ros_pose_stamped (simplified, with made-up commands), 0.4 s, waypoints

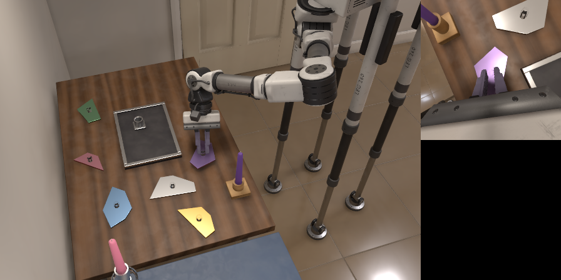R 699 45 34, 23 41 -88, 86 -51 -1, 15. Base. Camera 1179 808 1030, -38 -57 -73, -83 56 0
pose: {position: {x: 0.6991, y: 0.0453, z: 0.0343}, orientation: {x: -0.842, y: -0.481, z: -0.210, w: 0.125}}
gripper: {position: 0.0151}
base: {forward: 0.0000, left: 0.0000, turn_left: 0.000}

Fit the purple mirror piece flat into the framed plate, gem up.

pose: {position: {x: 0.7077, y: 0.0303, z: 0.0637}, orientation: {x: -0.911, y: -0.332, z: -0.227, w: 0.087}}
gripper: {position: 0.0000}
base: {forward: -0.0001, left: 0.0002, turn_left: 0.000}
